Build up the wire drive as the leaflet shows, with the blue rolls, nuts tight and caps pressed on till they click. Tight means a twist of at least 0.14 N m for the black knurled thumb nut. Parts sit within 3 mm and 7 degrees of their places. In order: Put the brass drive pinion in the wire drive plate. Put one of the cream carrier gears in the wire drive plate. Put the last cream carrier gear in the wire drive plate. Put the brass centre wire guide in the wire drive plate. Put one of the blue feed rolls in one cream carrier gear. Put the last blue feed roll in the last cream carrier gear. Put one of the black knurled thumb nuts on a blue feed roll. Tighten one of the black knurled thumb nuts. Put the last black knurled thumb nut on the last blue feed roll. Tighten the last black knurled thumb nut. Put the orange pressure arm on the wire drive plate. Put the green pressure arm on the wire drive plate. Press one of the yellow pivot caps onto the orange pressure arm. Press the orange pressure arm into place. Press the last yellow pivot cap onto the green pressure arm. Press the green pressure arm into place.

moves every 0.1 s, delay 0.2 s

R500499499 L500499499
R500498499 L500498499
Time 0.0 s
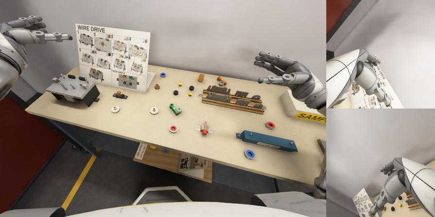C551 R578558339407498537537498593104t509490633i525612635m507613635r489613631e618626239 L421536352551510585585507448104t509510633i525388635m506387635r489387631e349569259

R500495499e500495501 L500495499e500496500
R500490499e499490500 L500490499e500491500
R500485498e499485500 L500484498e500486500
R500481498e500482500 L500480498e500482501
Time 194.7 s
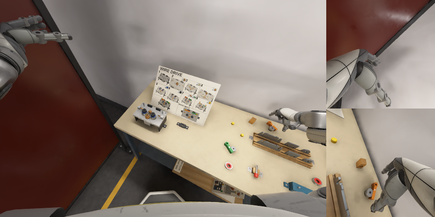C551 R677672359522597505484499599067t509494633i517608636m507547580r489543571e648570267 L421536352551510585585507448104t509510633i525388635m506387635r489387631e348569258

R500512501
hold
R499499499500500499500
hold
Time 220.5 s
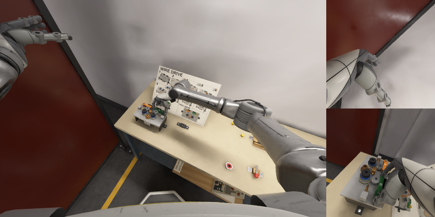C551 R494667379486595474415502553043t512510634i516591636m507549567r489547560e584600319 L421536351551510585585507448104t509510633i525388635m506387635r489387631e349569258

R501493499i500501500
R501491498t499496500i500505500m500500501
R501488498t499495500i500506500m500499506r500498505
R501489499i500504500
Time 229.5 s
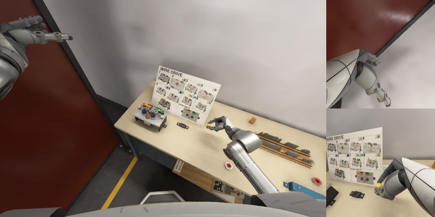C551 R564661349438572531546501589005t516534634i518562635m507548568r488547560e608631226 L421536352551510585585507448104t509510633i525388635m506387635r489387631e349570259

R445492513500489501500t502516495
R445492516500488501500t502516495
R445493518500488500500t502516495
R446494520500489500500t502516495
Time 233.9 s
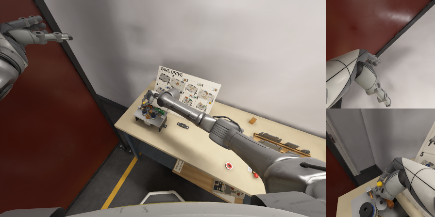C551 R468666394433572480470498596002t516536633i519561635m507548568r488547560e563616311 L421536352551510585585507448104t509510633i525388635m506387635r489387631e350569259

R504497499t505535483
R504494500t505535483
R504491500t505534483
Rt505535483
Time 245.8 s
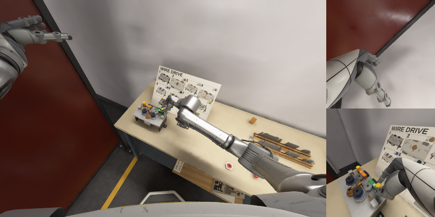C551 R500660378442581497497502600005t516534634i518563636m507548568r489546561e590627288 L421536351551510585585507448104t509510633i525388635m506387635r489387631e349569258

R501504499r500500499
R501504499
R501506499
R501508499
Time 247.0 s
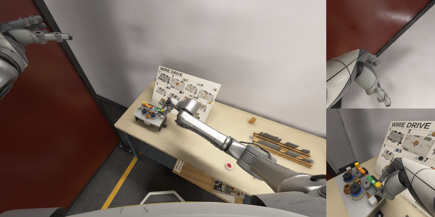C551 R500665379442582497496501600004t516534634i518560635m507548567r489546560e589628287 L421536352551510585585507448104t509510633i525388635m506387635r489387631e349569259

R501495499t508539481i507464479
R501493499
R501493499
hold
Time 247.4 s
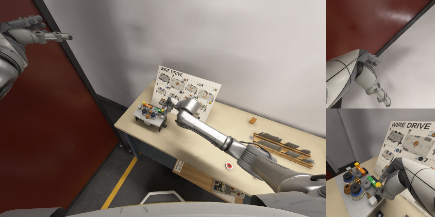C551 R500665378443582497497501600004t516534634i518560635m507548567r489546560e589628287 L421536352551510585585507448104t509510633i525388635m506387635r489387631e349569259

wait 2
R501493499t506531488i506472486
R501492499t502511497i502490497
Rt500499500i500501500
R502489499
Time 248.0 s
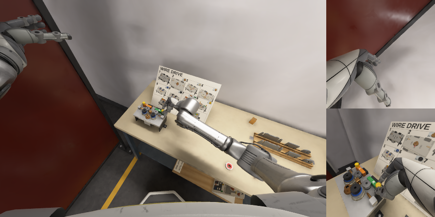C551 R500664377443582497497501600004t516534634i517560635m507548567r489546560e589628286 L421535351551510585585507448104t509510633i525388635m506387635r489387631e349569258

R503483499t500501499e506492509
R503475497499500501500t500500499i500501500
R506464491499500504500t500498500i499506500m500499505r500498504
R510456481500500507500t499495500i499509500m500499504r500497507
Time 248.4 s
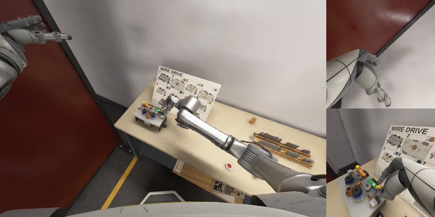C551 R500660378443582498497500600006t516532634i517561635m507548567r489546560e590627288 L421535351551510585585507448104t509510633i525388635m506387635r489387631e349569258

R514454471500499509500t499493501i499511500m499499508r500498508
R517456464500499510500t498491500i499512500r500499506
R519460460499500510500t498490500i499512500m500500503r500500504e531496476
R520463459499500510500t498490500i500511500m500500502
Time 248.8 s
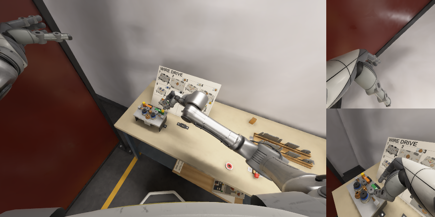C551 R503643371436577498497500600014t515528634i517570635m507547573r489543567e598625285 L421536351551510585585507448104t509510633i525388635m506387635r489387631e349569258

R518471461499499510500t498489500i500511500m500500502r500500502
R516480464500499510500t498489500i500511500m500500504r500500501
R513495473500499510500t498489500i500511500
R509507483499499510500t498489500i500511500
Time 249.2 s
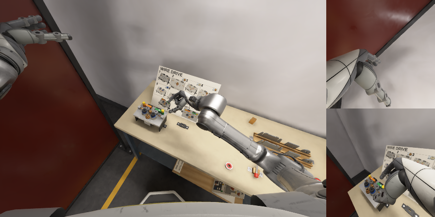C551 R510627356426567498497500600034t513516634i516585635m507547577r489543571e609624274 L421536352551510585585507448104t509510633i525388635m506387635r489387631e349569258

R505509492499500507500t498489500i500511500
Rt498489500i500511500
Rt498491500i500509500
Rt499496500
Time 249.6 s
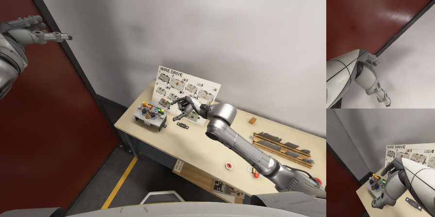C551 R513627348418558497497500600056t510501634i516599636m507547580r489543571e613626262 L421536352551510585585507448104t509510633i525388635m506387635r489387631e349569259

hold
hold
R501499498
hold
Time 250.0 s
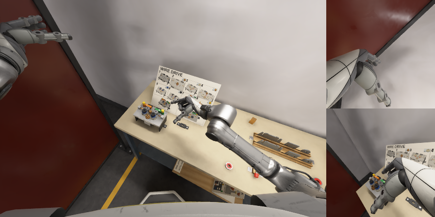C551 R513627348418557497497500600068t509493634i516609635m507547580r489543571e613626261 L421536352551510585585507448104t509510633i525388635m506387635r489387631e349569258

R500499498
hold
hold
hold
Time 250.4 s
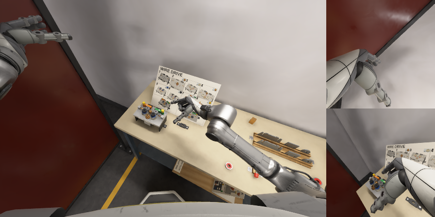C551 R513627348418557497497500600068t509493634i516608635m507547580r489543571e613626261 L421536352551510585585507448104t509510633i525388635m506387635r489387631e349569259

hold
hold
hold
hold
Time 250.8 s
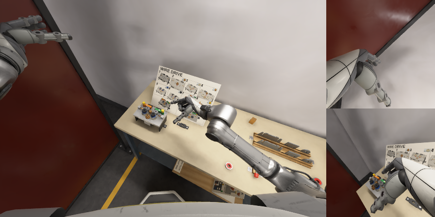C551 R513627348418557497497500600068t509493634i516608635m507547580r489543571e613626261 L421536352551510585585507448104t509510633i525388635m506387635r489387631e349569259

hold
hold
hold
hold
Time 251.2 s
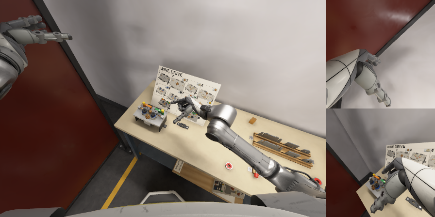C551 R513627348418557497497500600068t509493634i516608635m507547580r489543571e613626261 L421536352551510585585507448104t509510633i525388635m506387635r489387631e349569259

done
